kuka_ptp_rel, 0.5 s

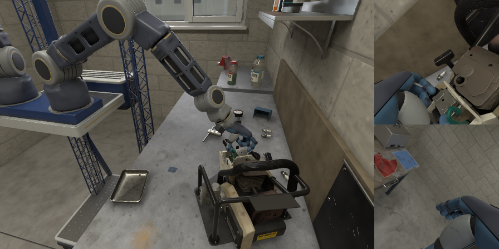R joints -28 -6 15 105 -28 55 54, 538 107 555, 0 0 -100, 100 0 0, 81, tips 13 -10 103, 18 89 104, 3 90 105, -11 90 102. L joints 79 59 -13 84 70 1 -37, 227 800 143, 16 6 -99, 36 -93 0, 25, tips 13 -13 90, 13 -66 92, 5 -36 62, -8 -34 56. Torso joints 757. Camera 772 761 566, -83 -22 -51, -25 97 -2

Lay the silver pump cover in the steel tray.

L: GRIP(1.0)
L: SET_thumb({thumb_x -0.1, thumb_y -2.4, thumb_z -0.2})
L: SET_index({index_x 1.2, index_y 10.3, index_z -1.2})
L: SET_ring({ring_x 0.0, ring_y 0.1, ring_z -1.0})
